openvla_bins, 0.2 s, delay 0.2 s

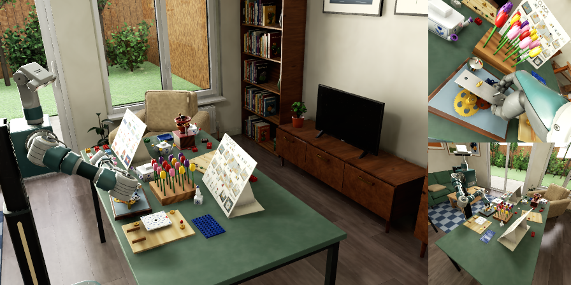R -441 246 1907, 1 93 36, 94 -13 31, 33, tips 15 23 124, 24 70 126, 7 71 125, -10 43 56, -22 42 51. Base. Camera 1787, -4 -92 -38

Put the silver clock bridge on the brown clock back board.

128 130 129 128 128 128 48 128 128 128 128 128 128 128 128 128 128 128 128 128 128 128 128 128 128
